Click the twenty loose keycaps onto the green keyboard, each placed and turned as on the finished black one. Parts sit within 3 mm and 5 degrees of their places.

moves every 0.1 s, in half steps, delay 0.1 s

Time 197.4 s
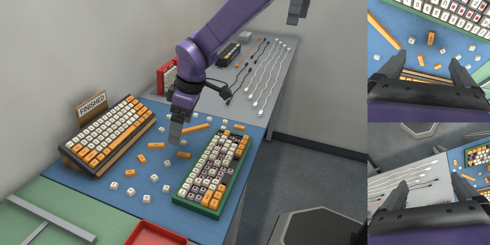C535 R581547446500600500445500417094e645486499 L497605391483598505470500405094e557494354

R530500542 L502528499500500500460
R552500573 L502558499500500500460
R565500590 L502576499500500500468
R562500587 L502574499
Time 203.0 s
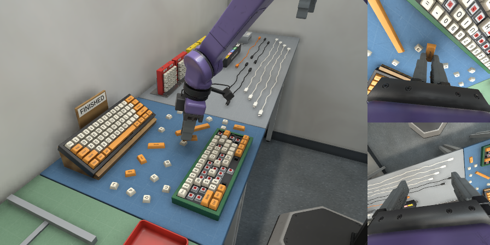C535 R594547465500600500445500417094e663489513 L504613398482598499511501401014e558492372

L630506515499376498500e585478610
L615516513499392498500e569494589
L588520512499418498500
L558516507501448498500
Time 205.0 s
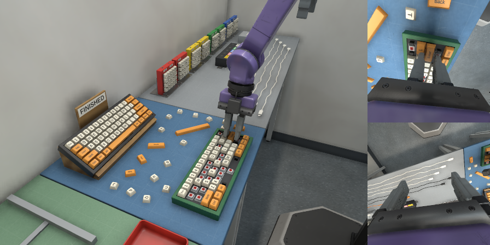C535 R595547465500600500445500417094e663489513 L535617402492598484589500455021e577489400

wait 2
L497496503510500497500
L494490508519500493500
L488490518527500493500
L484498527528500495500
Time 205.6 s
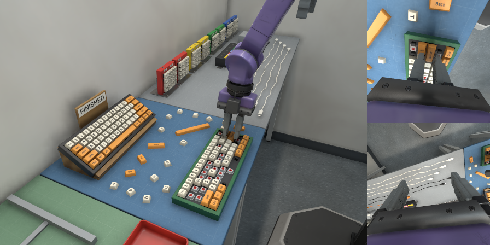C535 R594547465500600500445500417094e663489513 L534616403494599491589501455022e575488395

L488506524520500497500
L493512514
L499518504
L501522502
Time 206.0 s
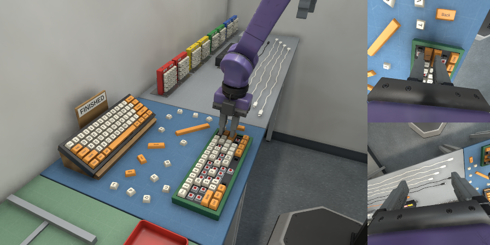C535 R594547465500600500445500417094e663489513 L532617406496600502589504455022e568488387

L502522499
hold
hold
hold
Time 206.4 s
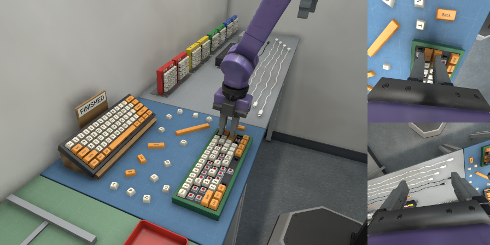C535 R595547465499600500445500417094e663489513 L532618406496600502589505455021e567488387

hold
L498494501
L487468499498502501500
L449450495492506502500
L404444488487510506500
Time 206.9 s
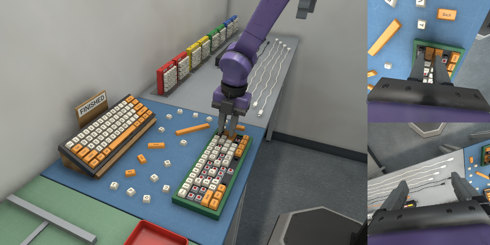C535 R594547465500600500445500417094e663489513 L531615406496600501589504455022e569488387

L363472483481514507500e464536514
L342506480477516508500e438568525
L363550483479512506500e432586531
L404576488485508506500
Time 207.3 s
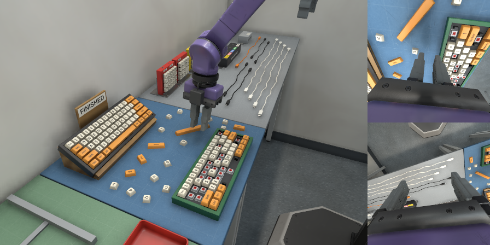C535 R595547465500600500445500417094e663489513 L507611403492599490585501447022e565492388

L453572494493504504500
L483550498
L498524501
hold
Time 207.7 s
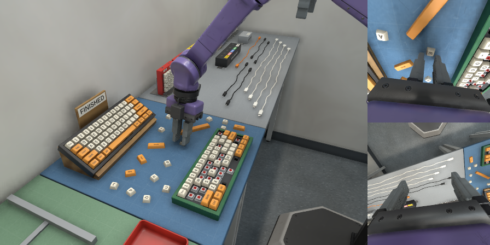C535 R594547465500600500445500417094e663489513 L498622402491599486583500445022e556505392

hold
L500502500
hold
hold
hold
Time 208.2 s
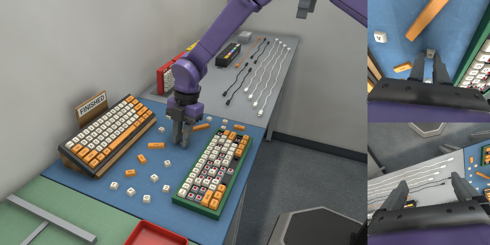C535 R594547465500600500445500417094e663489513 L498623402490598486583500445022e556506393

hold
hold
L500500500500500500489
hold
hold
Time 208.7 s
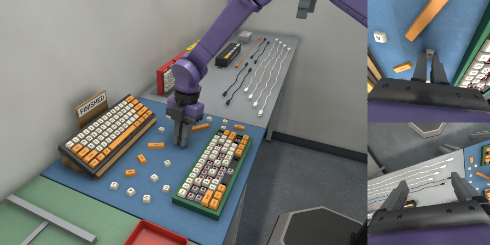C535 R594547465500600500445500417094e663489513 L498623402490598486583500445014e556506393

hold
L499496498500502500500
L501490498500504500500
L502478491500522500500
L503462479500552500500
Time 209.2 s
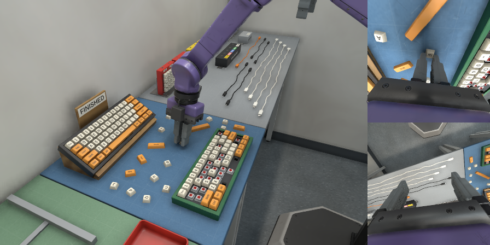C535 R594547465500600500445500417094e663489513 L498623402490598486583500444014e556505392

L503450464500588500500
L507446455500616500500
L509456450498632501500e501454365
L514472451498638501500
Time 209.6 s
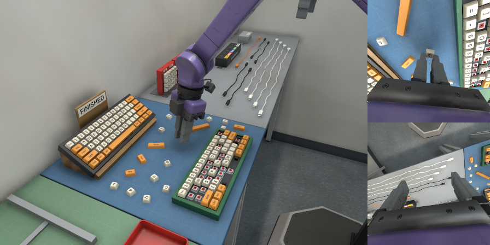C535 R594547465500600500445500417094e663489513 L499615397485598492550501413014e557496381

L516486450498638501500
L518496450498638501500
L522500449498638501500
L525500448498640501500
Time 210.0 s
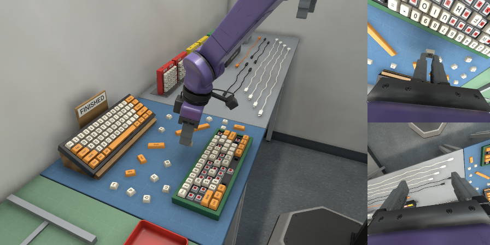C535 R594547465500600500445500417094e663489513 L501611389483598504478500403014e557494353

L529500445498640501500e521580337
L530502442498638501500e528590356
L532506440498638501500e528582389
L531512438498636499500e521546441
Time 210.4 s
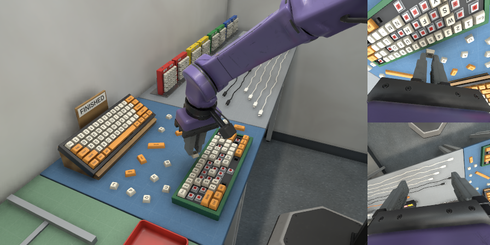C535 R594547465500600500445500417094e663489513 L506611379491598516411499454014e560507324

L527516445498618499500e509512481
L520518459499586498500e501494504
L512514476500550500500e498492507
L505508488500522500500
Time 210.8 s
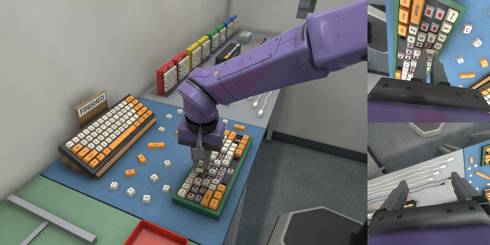C535 R594547465500600500445500417094e663489513 L511613369505598517405499530014e563512317

hold
L499500498
hold
hold
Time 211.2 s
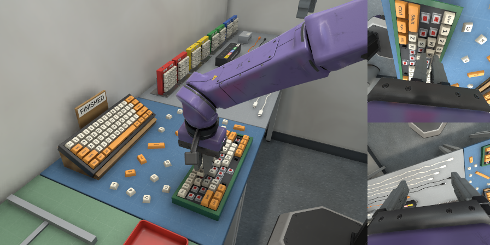C535 R594547465500600500445500417094e663489513 L512615367507598516410499545014e563512317

L502512499
L502520499e490502511
L502520499
hold
hold
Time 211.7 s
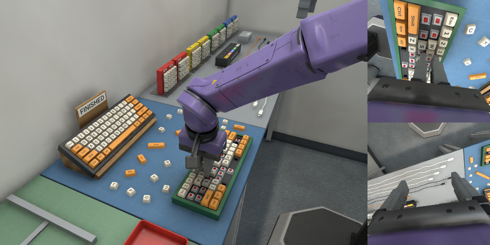C535 R594547465500600500445500417094e663489513 L512617367508598516410500544014e562512318

hold
L500500500500500500508
hold
hold
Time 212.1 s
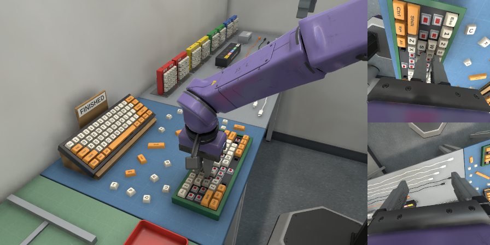C535 R594547465500600500445500417094e663489513 L512618367507598516410499544022e561512319

hold
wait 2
L498494501493500504500
L492490502486500510500
L482490503481500515500
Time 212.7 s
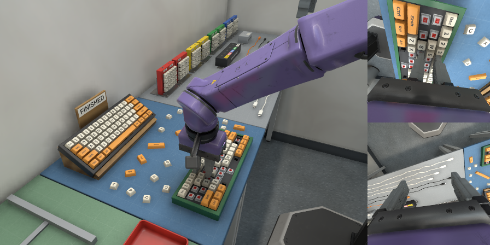C535 R594547465500600500445500417094e663489513 L512617367507599515410500544022e561512319

L474498505484500517500
L478504504489500511500
L488512503
L496518501
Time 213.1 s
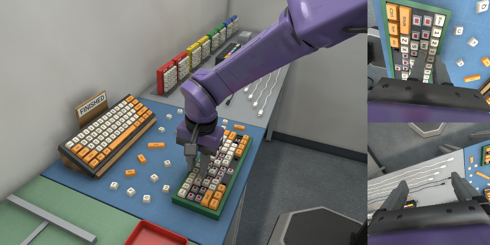C535 R594547465500600500445500417094e663489513 L508617368498600505411496545022e559507326

L500524500
L500522500
hold
L500520500
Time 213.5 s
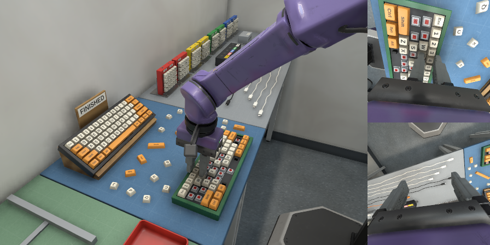C535 R595547465499600500445500417094e663489513 L508618368497600504411496545022e558507327

hold
hold
L498494499
L488470495504494499500
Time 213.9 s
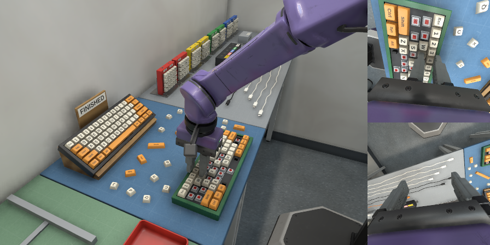C535 R595547465499600500445500417094e663489513 L508618368498600503411496545022e558507328

L454450481507482496500e515500477
L416446464511466495500e499524480
L379472449516450492500
L362508441518442491500
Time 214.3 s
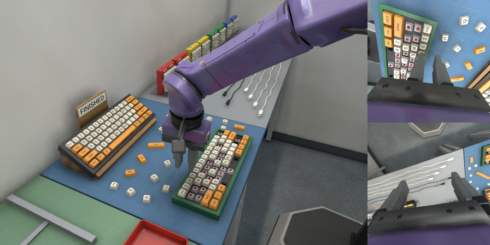C535 R595547465500600500445500417094e663489513 L498610364499600508405497532022e559507325

L381550449516452492500
L416574462511466495500
L458572480
L484550494502492501500
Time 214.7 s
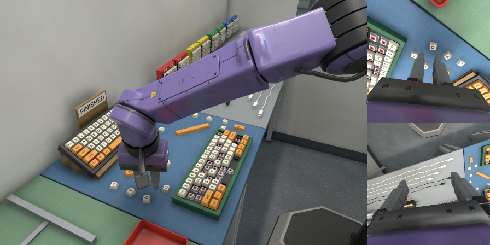C535 R594547465500600500445500417094e663489513 L479619355502599517400501505022e550521329

L498524501
hold
hold
hold
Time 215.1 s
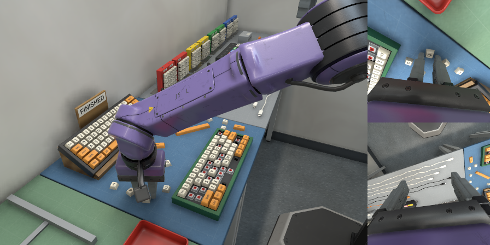C535 R594547465500600500445500417094e663489513 L478623355501598518400500503022e548526331

hold
L501500502500500500489
hold
hold
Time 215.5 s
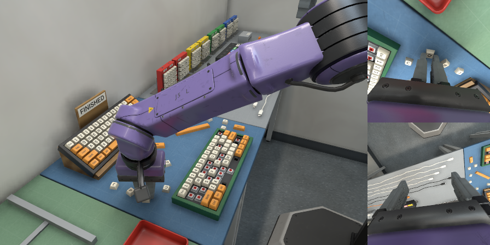C535 R594547465500600500445500417094e663489513 L478623355501598518400500503013e548526331

hold
L502498499
L504488501500490500500
L507472502500472500500
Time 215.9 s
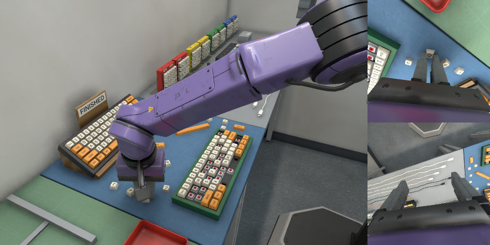C535 R594547465500600500445500417094e663489513 L478623355501598518400500503013e548526331

L516450504500438500500
L526438504500404500500
L534444503500378500500
L537462500500366500500
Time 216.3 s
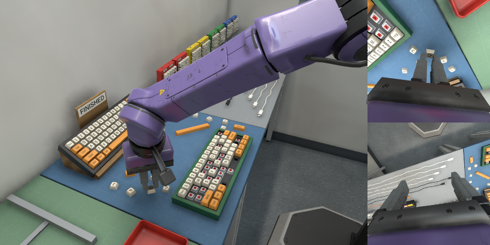C535 R594547465500600500445500417094e663489513 L480616356495598517404500472013e552517329

L541482497500362500500
L542494493499360498500
L545498492501360498500
L550500493502360499500
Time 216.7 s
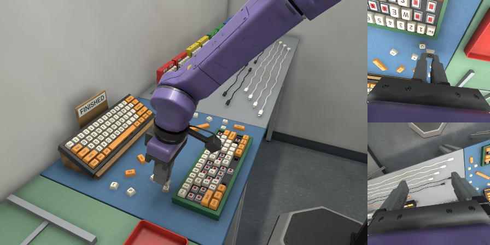C535 R594547465500600500445500417094e663489513 L488611355483598506467500405013e556499341

L554502494500360500500
L556506493500362500500
L557512495500366500500
L555518498502376499500
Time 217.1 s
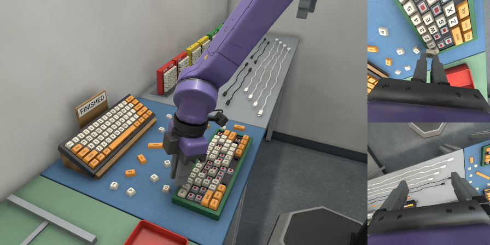C535 R594547465500600500445500417094e663489513 L498612354484598491551500414013e558492363

L543518499502406499500
L529512501502438499500
L512506499500470500500
hold
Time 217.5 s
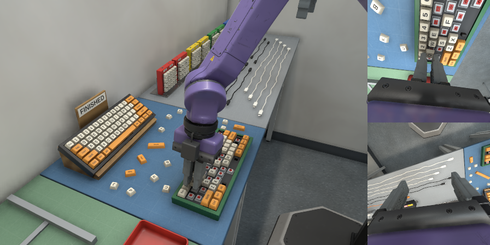C535 R594547465500600500445500417094e663489513 L505614354491598485588501453013e559494377

hold
hold
L500510500
L502520499
L502520499
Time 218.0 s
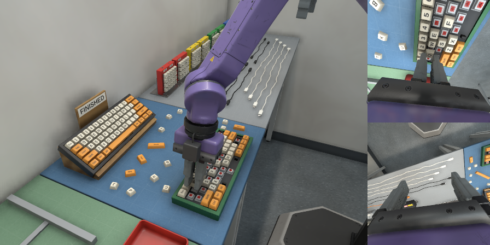C535 R594547465500600500445500417094e663489513 L505615354492598484590501456013e558494379

hold
hold
hold
L500500500499500498508
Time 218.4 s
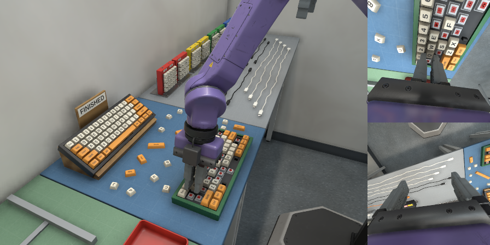C535 R594547465500600500445500417094e663489513 L505618353492598484589500455013e557496378

hold
hold
hold
hold
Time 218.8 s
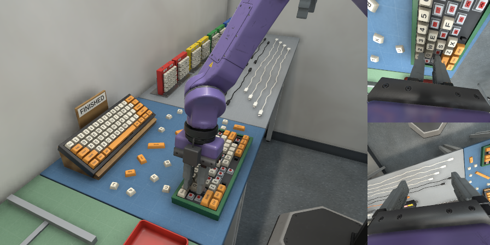C535 R594547465500600500445500417094e663489513 L506618353493598484590499455021e557496379

hold
L495494503508500500500
L489488507516500498500
L483490513524500496500
L480498518524502496500
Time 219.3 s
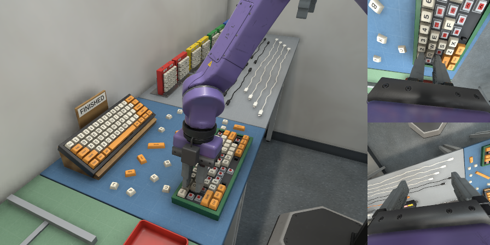C535 R594547465500600500445500417094e663489513 L504616354494599490590501455021e557495375

L485506514518502497500
L492510510508500500500
L497518505
L501524502
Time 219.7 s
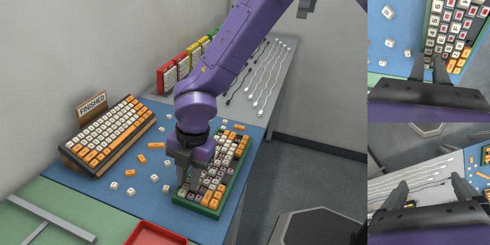C535 R594547465500600500445500417094e663489513 L502617356495600499589504455021e555496367

L500522500
hold
hold
L499494502500502500500
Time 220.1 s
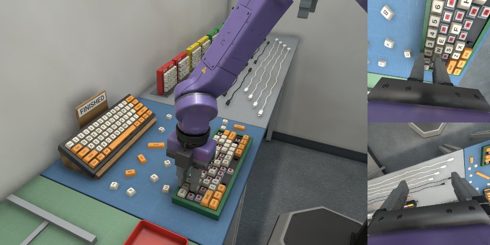C535 R595547465499600500445500417094e663489513 L502618356495600499589504455021e554497367

L494468508500506500500
L476450535495528503500e521474517
L456446568489554505500
L436472604484582508500
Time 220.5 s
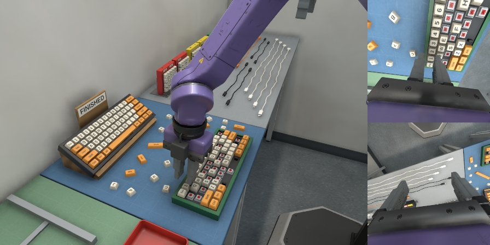C535 R594547465500600500445500417094e663489513 L500613360494600498585504447021e557494368

L424506619482596511500
L434550602486580510500
L454576568492554508500
L479572530495526505500
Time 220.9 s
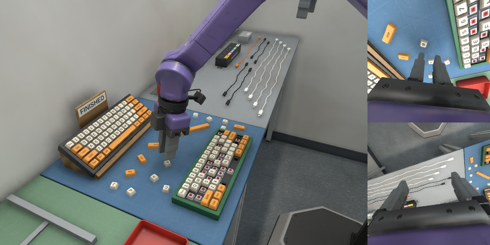C535 R594547466500600500445500417094e663489513 L488615378486599493547500412021e554499378

L494550510
L501524502
hold
hold
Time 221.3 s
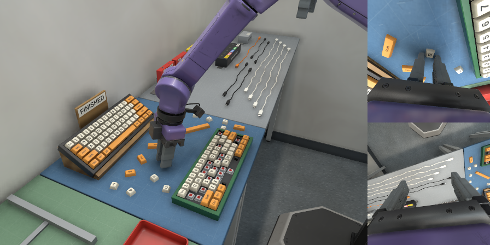C535 R594547465500600500445500417094e663489513 L486623381484598492540499408021e550506381

hold
hold
L501500498500500500490
hold
